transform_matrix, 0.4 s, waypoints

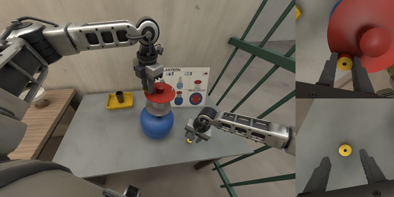R 418 -147 60, 0 0 -100, 31 95 0, 51. L 433 118 340, 1 0 -100, -52 -86 0, 25. Base. Head 17 45. Camera 119 23 610, 68 20 -71, 29 -96 0
right matrix: -0.950 0.313 -0.002 0.418 0.313 0.950 -0.004 -0.147 0.001 -0.005 -1.000 0.060; gripper: 0.051
left matrix: 0.857 -0.516 0.008 0.433 -0.516 -0.857 -0.005 0.118 0.009 0.000 -1.000 0.340; gripper: 0.025
base: 0.000 0.000 0.000
head: 0.293 0.784

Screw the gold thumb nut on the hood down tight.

right matrix: -0.950 0.312 -0.002 0.418 0.312 0.950 -0.005 -0.146 0.000 -0.005 -1.000 0.060
left matrix: 0.048 -0.999 0.001 0.432 -0.999 -0.048 -0.001 0.121 0.001 -0.001 -1.000 0.340; gripper: 0.019
head: 0.291 0.783
